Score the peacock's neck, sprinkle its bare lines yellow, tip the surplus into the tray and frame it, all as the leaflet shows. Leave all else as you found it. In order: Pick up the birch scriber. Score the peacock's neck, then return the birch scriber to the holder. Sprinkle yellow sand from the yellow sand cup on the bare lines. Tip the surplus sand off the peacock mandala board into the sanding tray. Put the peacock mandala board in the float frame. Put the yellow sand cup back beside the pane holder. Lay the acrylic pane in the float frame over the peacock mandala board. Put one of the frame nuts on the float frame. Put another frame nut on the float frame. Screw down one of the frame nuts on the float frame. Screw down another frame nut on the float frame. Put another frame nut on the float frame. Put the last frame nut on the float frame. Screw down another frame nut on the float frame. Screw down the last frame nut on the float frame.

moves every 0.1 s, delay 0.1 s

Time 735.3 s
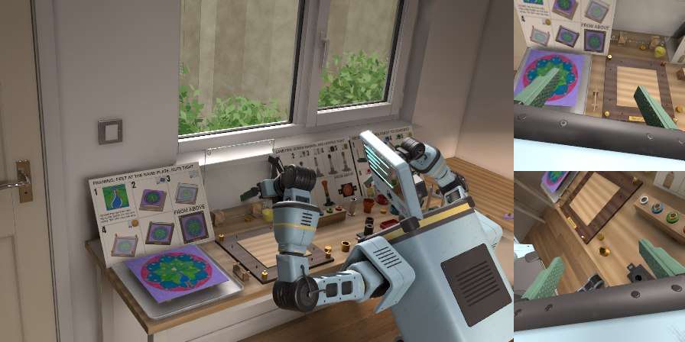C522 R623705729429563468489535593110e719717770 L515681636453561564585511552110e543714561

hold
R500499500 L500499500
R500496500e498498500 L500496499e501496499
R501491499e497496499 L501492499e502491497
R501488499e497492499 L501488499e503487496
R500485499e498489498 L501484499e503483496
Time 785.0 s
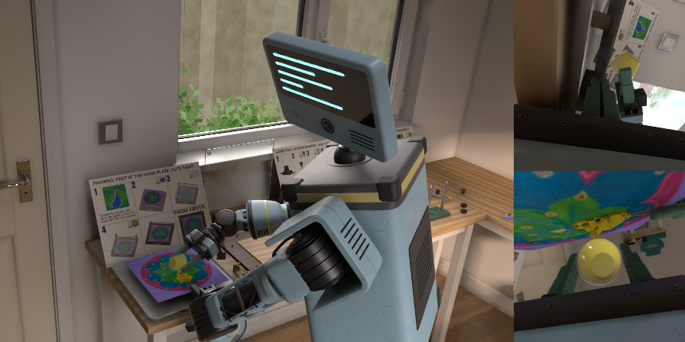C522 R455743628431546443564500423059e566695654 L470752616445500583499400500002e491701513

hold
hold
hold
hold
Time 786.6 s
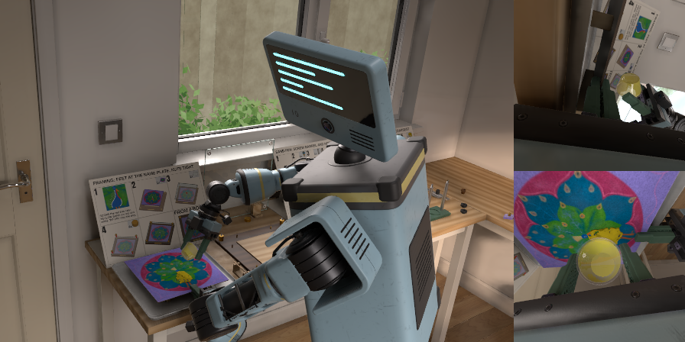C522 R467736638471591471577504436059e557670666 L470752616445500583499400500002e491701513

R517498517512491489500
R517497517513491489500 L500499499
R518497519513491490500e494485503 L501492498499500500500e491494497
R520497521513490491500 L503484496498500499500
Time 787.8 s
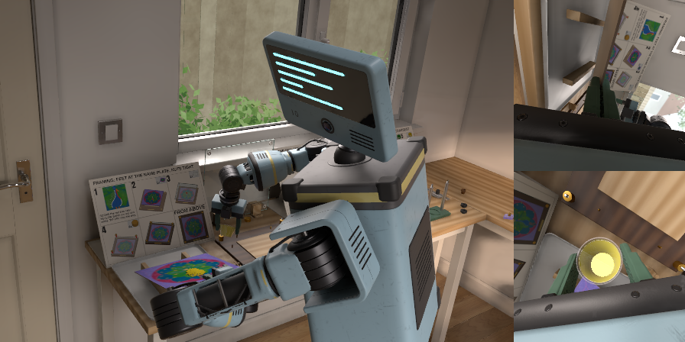C522 R496734679500597523599504484059e569657676 L483730597448533579482406528002e470685494

R527498547512487498500 L506483491495500497500
R527499548513486498500 L502486498495500497500
R527500546512487499500 L499488502496500497500
R525500545511488499500e528493505 L497488504496500497500
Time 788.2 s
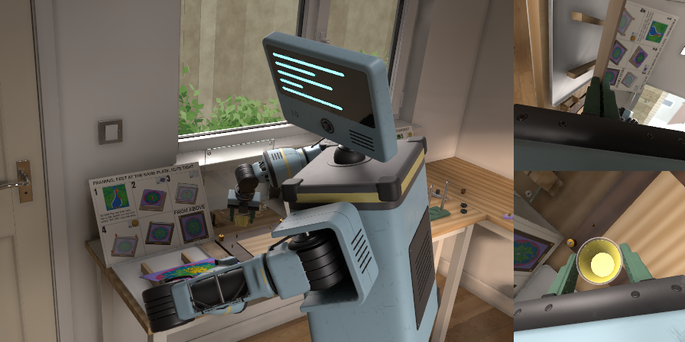C522 R508733700496592540600502504059e581654679 L485724594450543575476410536002e467679493

R524500545511488500500e527493504 L496488505497500498500
R522499544510488501500e526495503 L497488506497500498500
R522500542509489501500 L497489505496499497500
R521500541508490502500 L497488506496500497500
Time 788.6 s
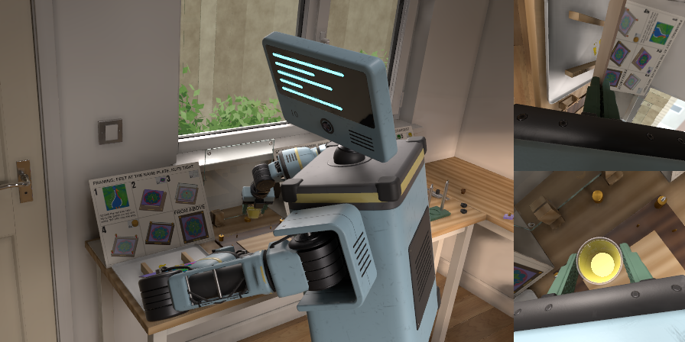C522 R517733719488585551598501522059e592652680 L483719596452550572472414542002e465674496

R520501540507491502500 L497489506496500498500
R520501540507491502500 L496489506496500498500
R519501540508490503500 L496489506496500497500
R520502539508491503500 L496488506496500496500e496481508
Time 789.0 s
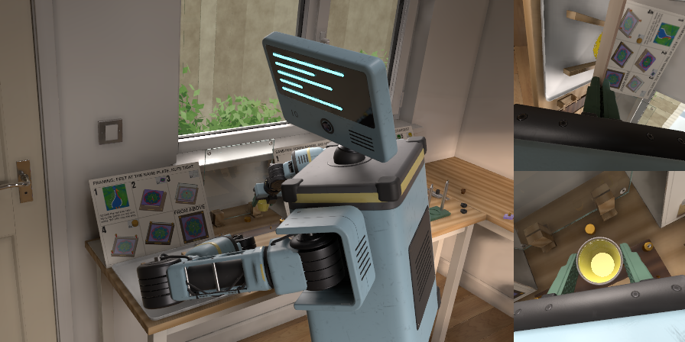C522 R526734736477578558593501536059e600652680 L481714599455557568468418548002e463668499

R519504537507491502500 L496488507495500496500e496480509
R517506537506491502500 L495488508495500497500e497483509
R511516531505493502500 L495491507495500497500e498488508
R505523524504496502500 L496492505496500498500
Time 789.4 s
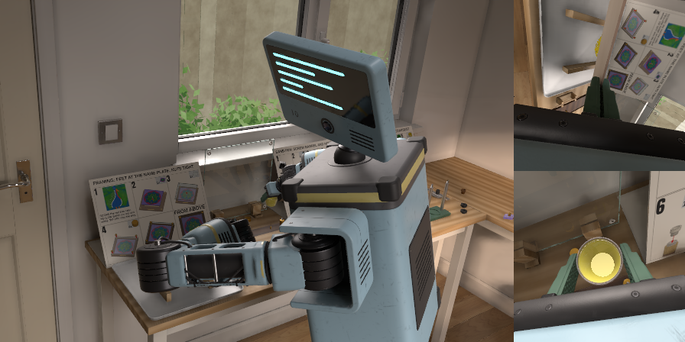C522 R533737752467572561588500547059e601654680 L480710602458565563464424554002e462661503

R501530515502498501500 L498495503
R497531509 L499497501
R496531506
R496528505
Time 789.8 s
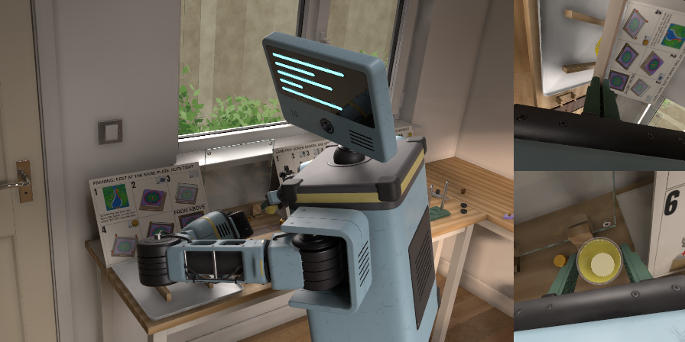C522 R532750757465571562587500549059e591663678 L479709603459567562463426556002e462659503

R498522503 L500500500
R499514501
R501506500
hold
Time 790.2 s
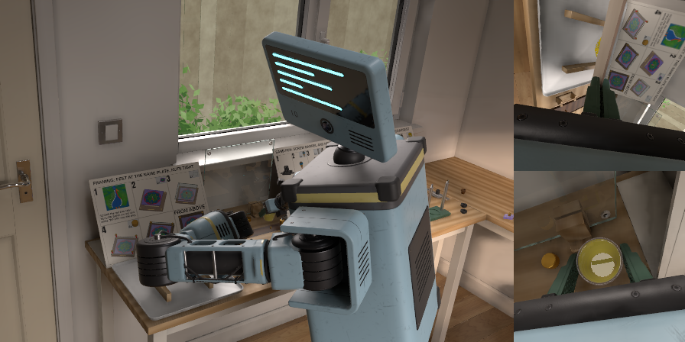C522 R531757758465570562587500549059e586669676 L479709603459567562463426556002e462659503

hold
hold
R500500500500500500519
hold
R500500501
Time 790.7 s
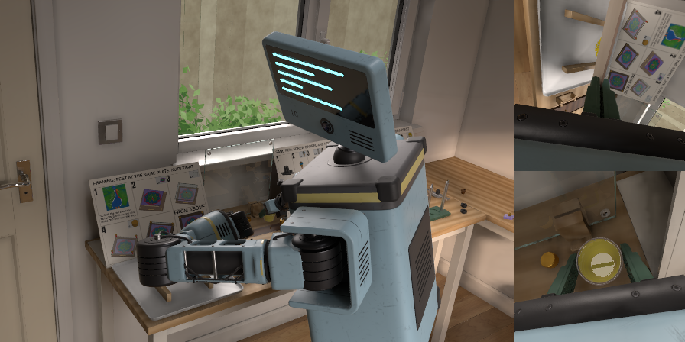C522 R532757758465570562587500549075e586669676 L479709603459567562463426556002e462659503

hold
hold
hold
R502493496
R506478491
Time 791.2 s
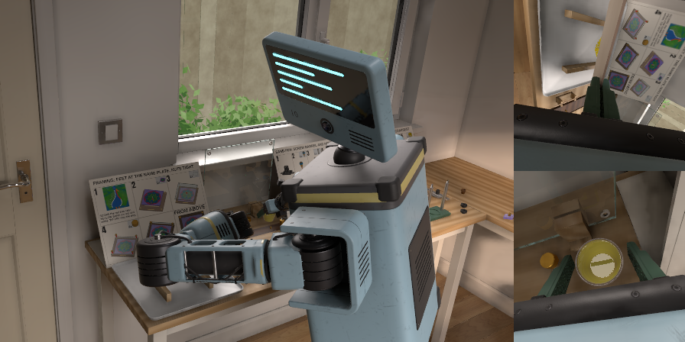C522 R531757758465570562587500549078e587668676 L479709603459567562463426556002e462659503

R509465486 L500497500502500501500
R509459482500499500500 L501494499505500503500
R505459478501497499500 L501491498508500505500
R499460473501494497500 L501489498509500506500
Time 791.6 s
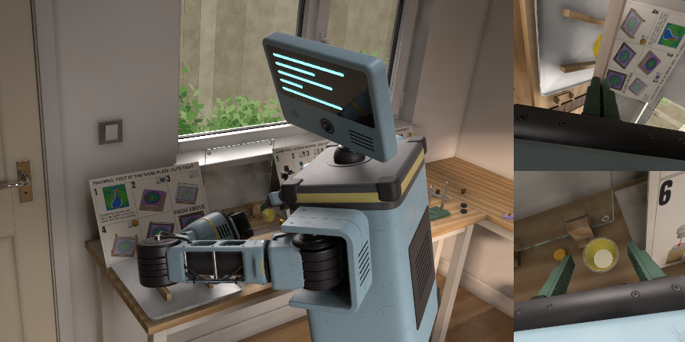C522 R535742751465570562587499550078e604655679 L479707602457563565465422552002e462661502

R490461467502491496500 L501490498509500506500
R484464463503489495500 L501492499508500505500
R481467461503488495500 L500494499505500504500
R479467461503488494500 L500497500
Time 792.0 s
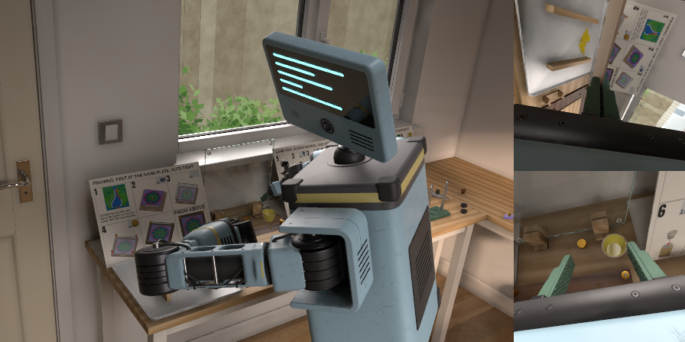C522 R531726737461570560579492561078e614648678 L480703602453551572472414542002e462663500

R479466460503487494500
R479467459503487494500
R479467460503487494500 L500499500501500500500
R479467461503487494500
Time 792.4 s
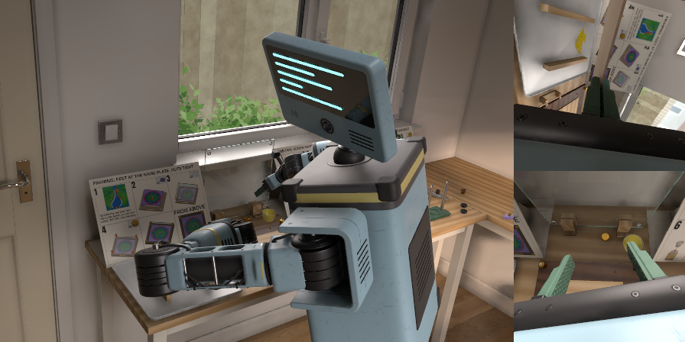C522 R522711719457571556566482573078e617645678 L480703602452550572472414542002e462663500

R479467460503488494500
R480468460503488494500
R481470464502488495500
R485476471502490496500e490493503
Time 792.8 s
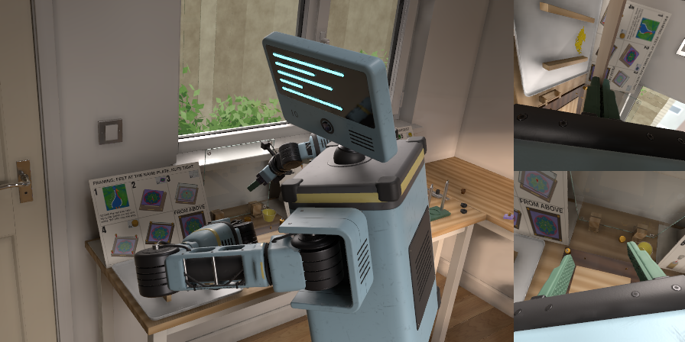C522 R514697702453572551549473583078e614644679 L480703602452550572472413541002e462663499

R490484481502494497500e492495502
R495492492
hold
hold
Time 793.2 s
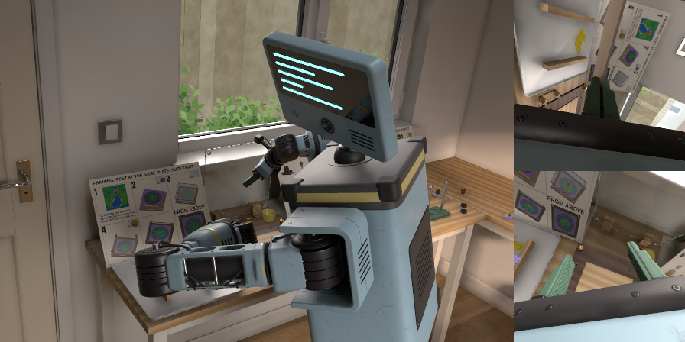C522 R510691696452573549541470586078e612643679 L479703602452550572472413541002e462663499

hold
B500499499
B499496497
B497493493
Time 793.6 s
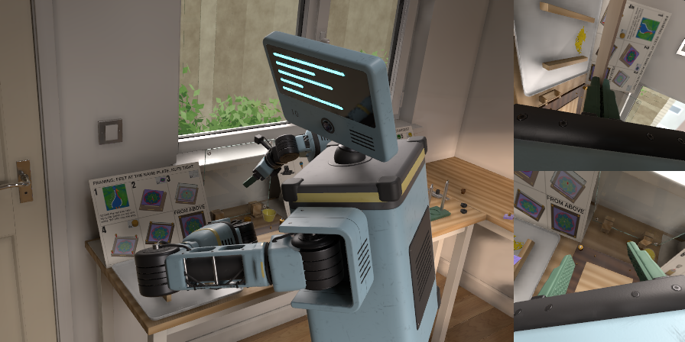C522 R511691696452573549542470586078e613643680 L480703602453550573472413542002e462663500

B495489488
B494484484
B493480481
B491477478
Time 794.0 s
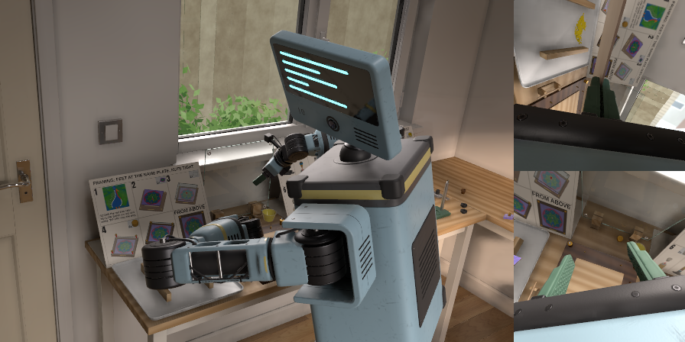C522 R523691704454573551546470584078e624643682 L488703611456550575474413543002e466663510

B489474475
B488472472
B488470470
B487467467
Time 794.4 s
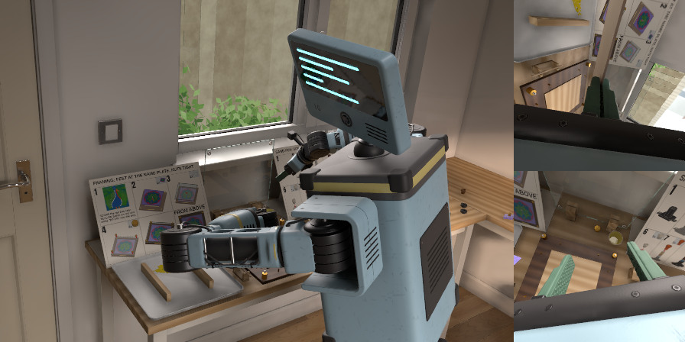C522 R547692716458573554552470580078e646643686 L504703627462550578478413545002e473663528

B486465465
B485463463
B484462463
B484461462
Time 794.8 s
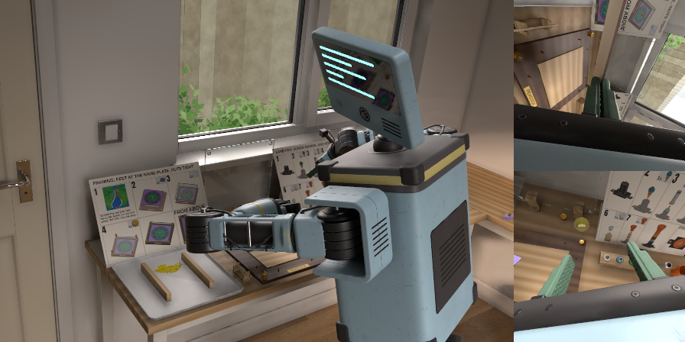C522 R579692729465573559561470574078e674643689 L527703645471550581483413547002e486663550

B484462462
B484462462
B484463463
B485463464
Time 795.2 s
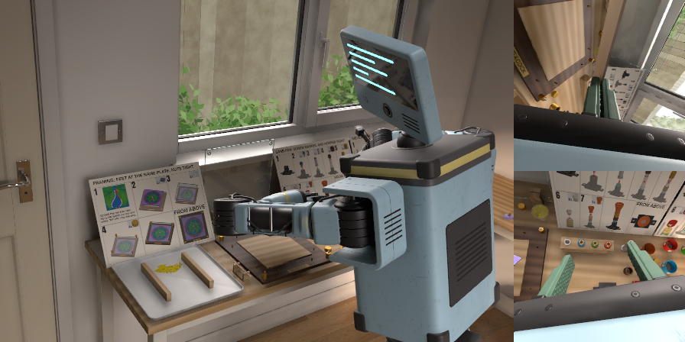C522 R614692739471573562569470566078e704643688 L553703662480550584488413549002e501663571

B486465465
B487467467
B487469469
B488472472
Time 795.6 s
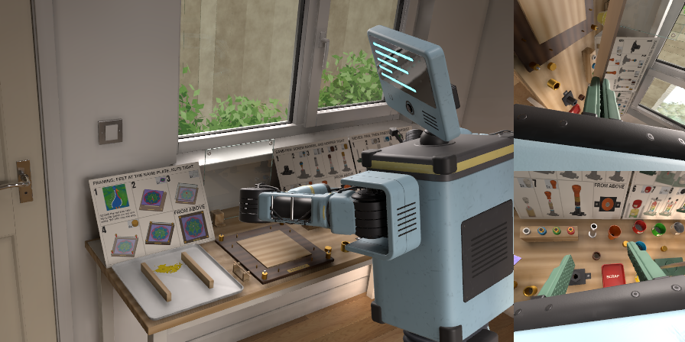C522 R646692745478573565575471559078e730643685 L577703674489550586493413550002e517663589

B490475475
B492478478
B493480481
B494484484
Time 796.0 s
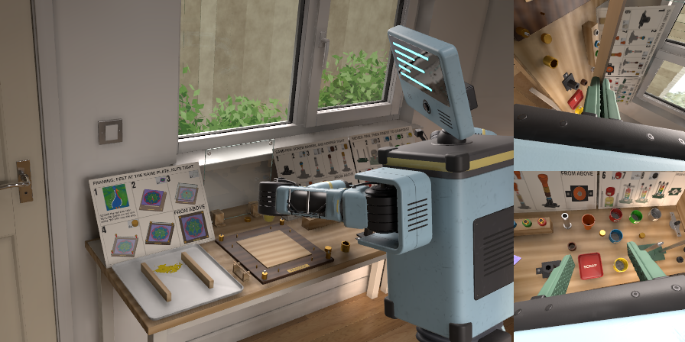C522 R667692747482573566579470554078e748643681 L594703680495550586496413550002e528663600

B495488488
B497492492
hold
hold
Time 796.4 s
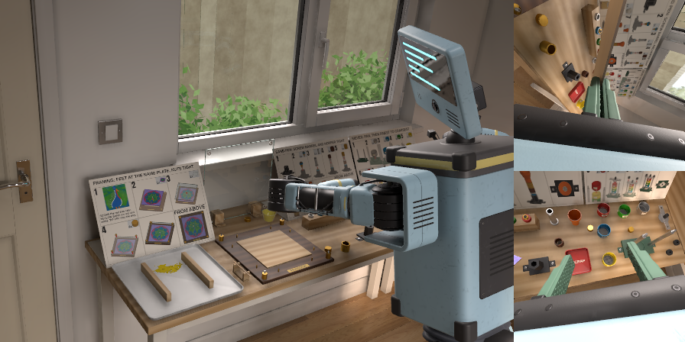C522 R676692747484573567580471552078e754643679 L601703682497550587498413550002e533663604

hold
hold
hold
hold
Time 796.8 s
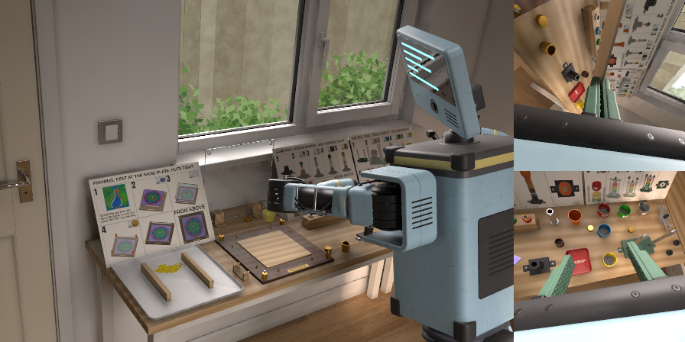C522 R675692747484573567580470552078e754643680 L601703682497550587498413550002e532663604

hold
hold
L489508498504496501500
L478516495508492502500
L470522493509489503500
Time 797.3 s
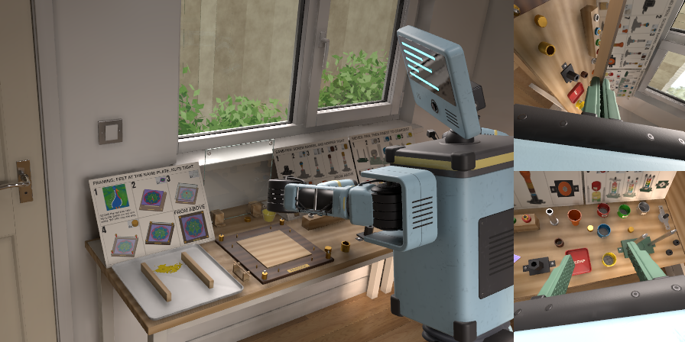C522 R676692747484573567580470552078e754643680 L598705682493547588497412547002e532667601

L466523493510487504500
L465525492511487504500e499523484
L465525492511488504500e500521484
L466525491511487504500e502522484
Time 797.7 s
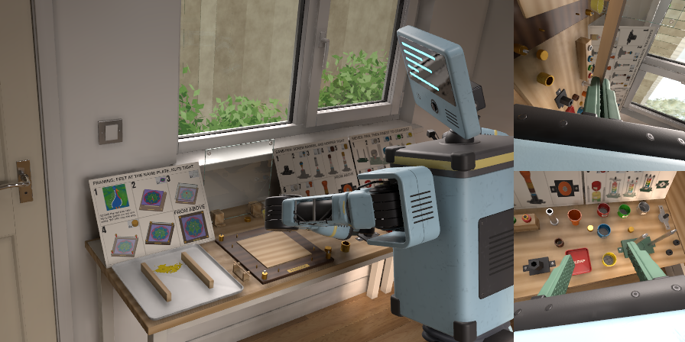C522 R675692747484573566580470552078e754643680 L583715679474532591494405532002e531677594

L466525491511487504500e504522486
L466525490511487503500e506521487
L466525490511488503500e507520488
L468525491510489503500e508518490
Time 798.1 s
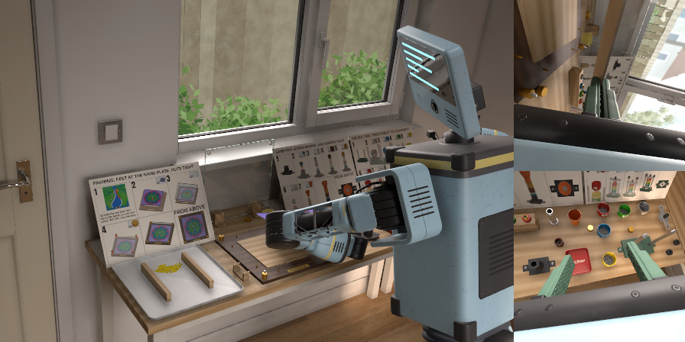C522 R675692747484573567580470552078e754643680 L569726675455516588494401515002e534686588

L470528491508490503500e509517492
L475527493505494502500
L481527495502497501500
L484526496
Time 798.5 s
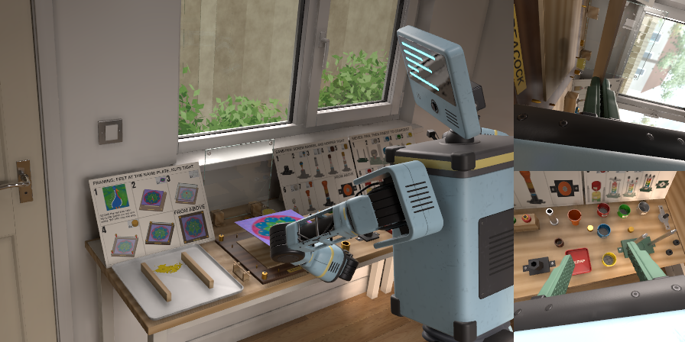C522 R675692747484573567580470552078e754643680 L557738672445506583496400505002e537693585

L488521496
L493512498
L498504499
L500500500501500501500
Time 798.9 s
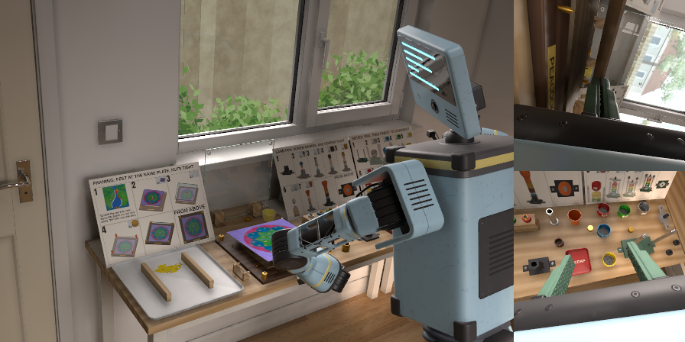C522 R675692747484573566580470552078e754643680 L553746670445506583496400505002e538695584

L500499500
hold
hold
hold
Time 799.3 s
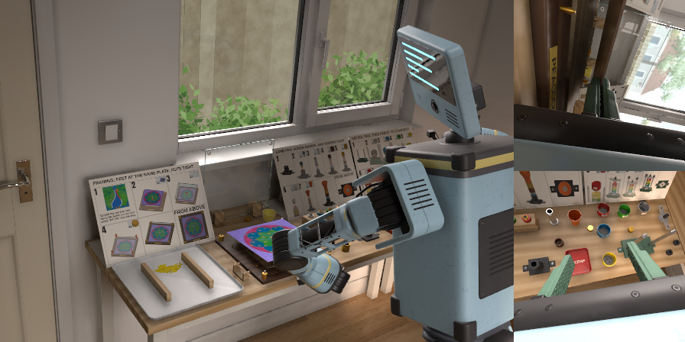C522 R675692747484573567580470552078e754643680 L553746670444506583497400505002e538695584

L499506501500500500500
L499512502499500499500
L499512501
L500508500
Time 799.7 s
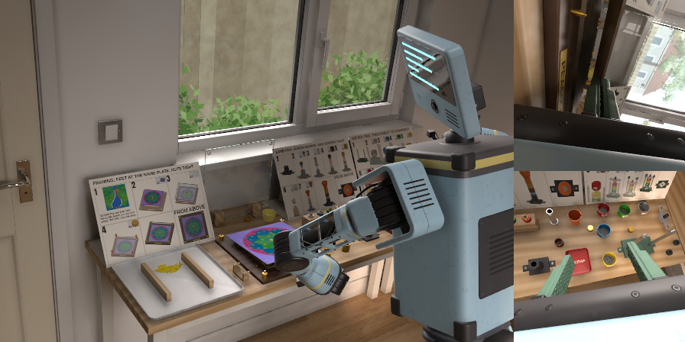C522 R675692747484573566580470552078e754643680 L552750671445507583496400506002e540696584

L500506500500500500500
L500505500e502500503
L500503500
hold
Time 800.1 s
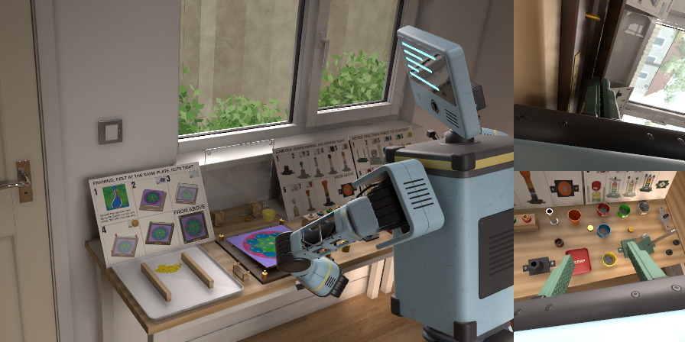C522 R675692747484573566580470552078e754643680 L552752671445508583495400506002e541697585

hold
hold
L500500500500500500516
hold
hold
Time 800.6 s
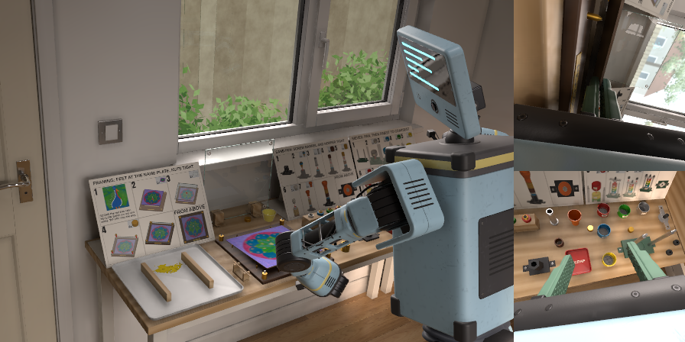C522 R675692747484573567580470552078e754643680 L552752671445508583495400507018e541697585

hold
L500500500497500498500
L499501501492500495500
L499502501487500492500
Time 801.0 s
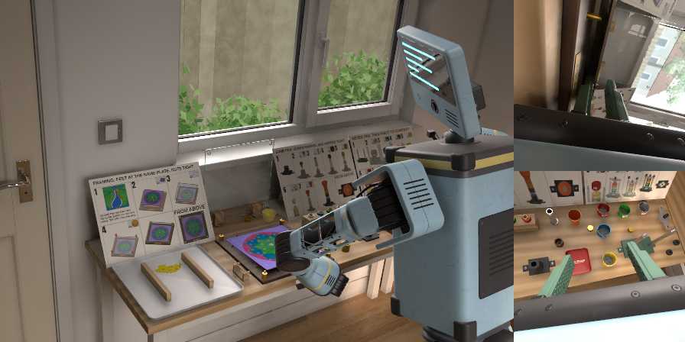C522 R675692747484573567580470552078e754643680 L552752671445514582492401512018e539695584

L500502501485500490500
L500501501484500489500e485483501
L500502501485500489500
L501501499488500492500
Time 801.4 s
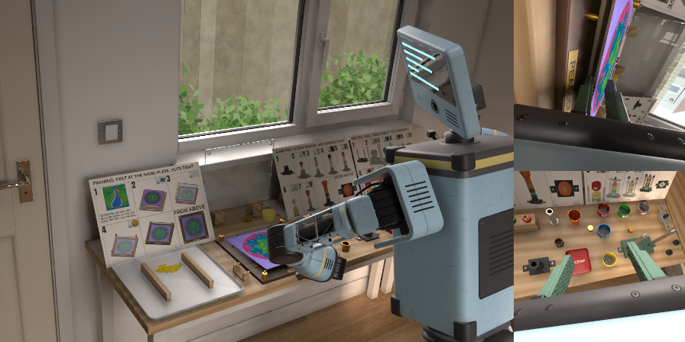C522 R675692747484573567580470552078e754643680 L552753671449541576477409533018e533689584

L503500495
L505499492498500499500
L506500491
L506500491
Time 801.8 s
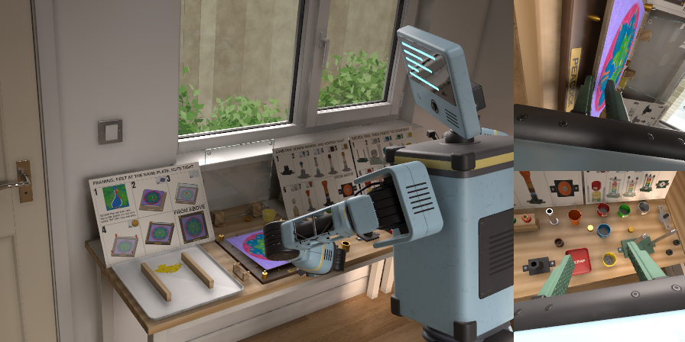C522 R675692747484573566580470552078e754643680 L554753669451547574474412539018e532688583

L506500491
L506491491
L506476491e491490498
L501463496499500499500e486481499
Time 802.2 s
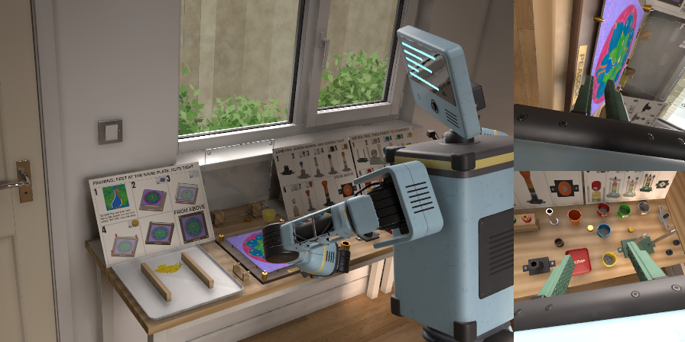C522 R675692747484573567580470552078e754643680 L556748665451546574474411538018e530687581

L496457503496500498500e483475501
L487458514493500496500e483469504
L479464524490500493500e484465507
L472466530488500492500e486462509
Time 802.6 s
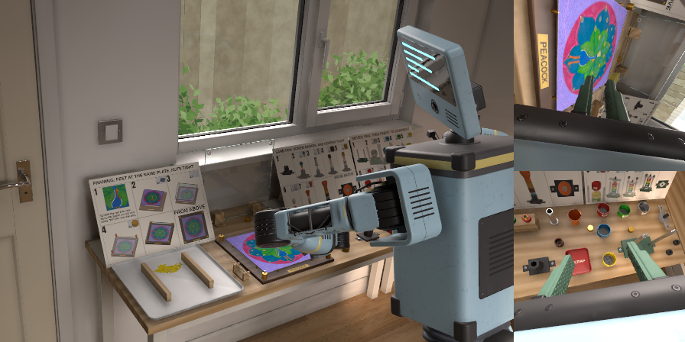C522 R675691747484573567580470552078e754643680 L551731670454556569469417547018e523674582

L472468530487500491500e490463510
L473465527486500490500e492463510
L473462523485500490500e494462510
L475461516485500489500e496463509
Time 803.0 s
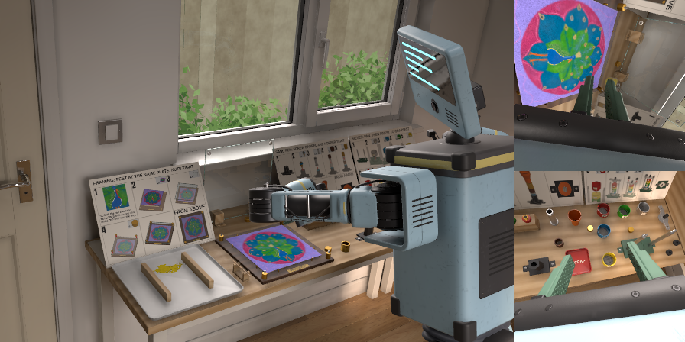C522 R675692747484573566580470552078e754643680 L539716681463575555459433562018e519658587

L478458509485500489500
L480457502484500489500
L483457497483500489500
L484456494483500489500
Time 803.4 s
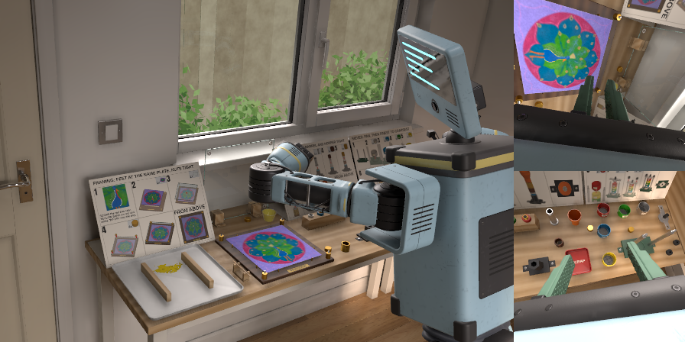C522 R675692747484573566580470552078e754642680 L530698683476590536450457575018e519645590

L484456493484500489500
L484456493484500489500
L485456493483500489500
L487459493485501490500
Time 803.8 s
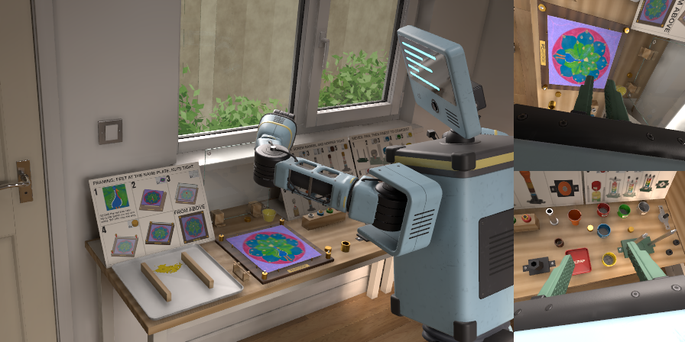C522 R675692747484573567580470552078e754642680 L522679680491599513445485582018e523634596

L489466494488500491500
L492478496492500495500
L496490498496500498500
hold
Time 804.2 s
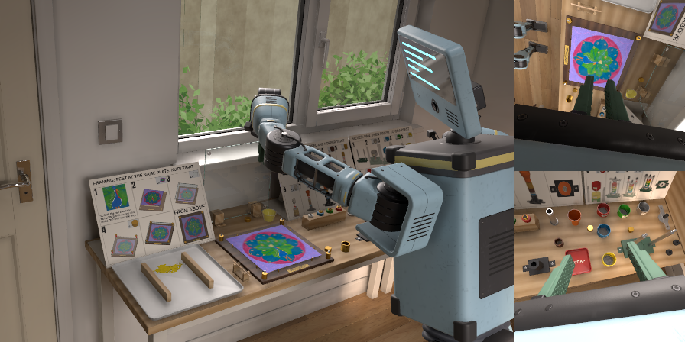C522 R675692747484573567580470552078e754642680 L519669678500600500445500583018e528629603

hold
hold
B503499500
B510497500
B521493500
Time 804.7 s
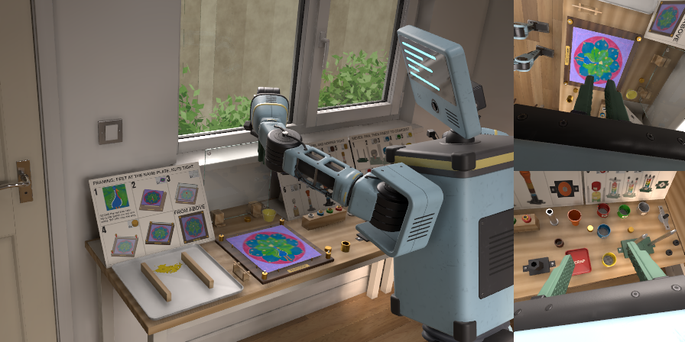C522 R675691748484573567580470552078e754642681 L519668679500600500445500583018e528629604

B532489501
B542486501
B550483501
B556481501
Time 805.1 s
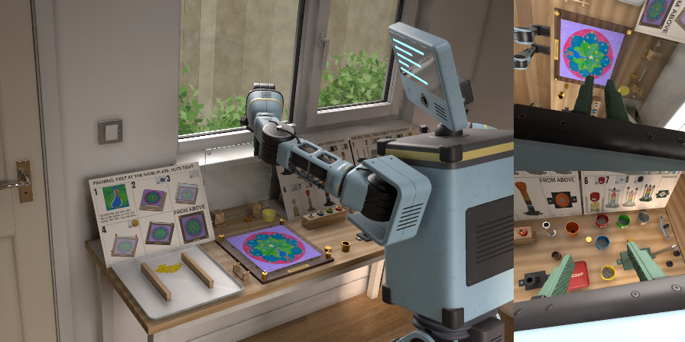C522 R670691765484573567580470552078e749642699 L514669696500600500444500583018e523629621

B560480501
B562479501
B563479501
B561480501
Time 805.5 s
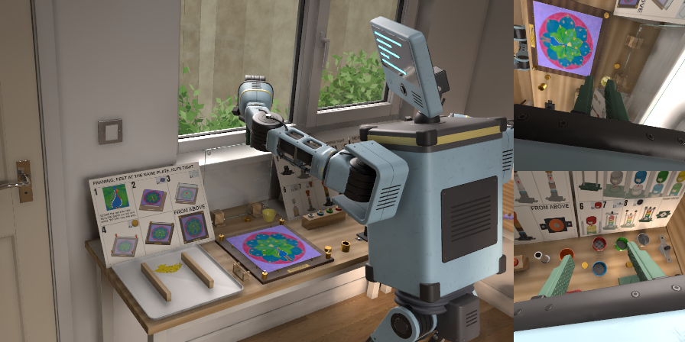C522 R662692793484573566580470552078e741642726 L506669723500600500444500583018e516629648

B556481500
B550483500
B543485501
B534488501
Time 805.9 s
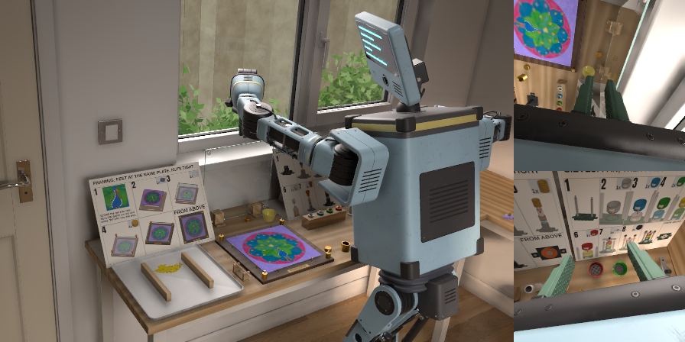C522 R656692816483573566580470553078e735642749 L500669746500600500444500583018e510629670

B524492500
B513496500
hold
hold
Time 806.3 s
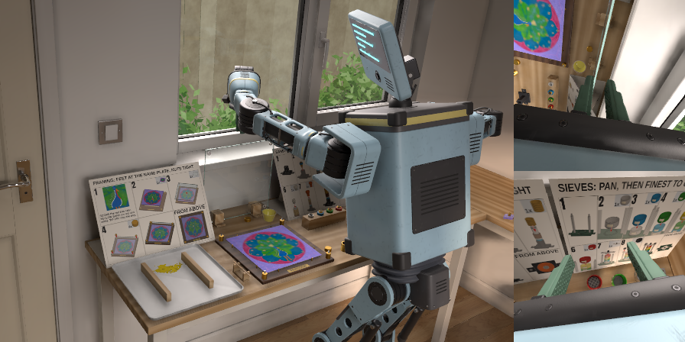C522 R653692823483573566580470553078e733642756 L498669753500600500444500583018e508629677

hold
hold
hold
hold
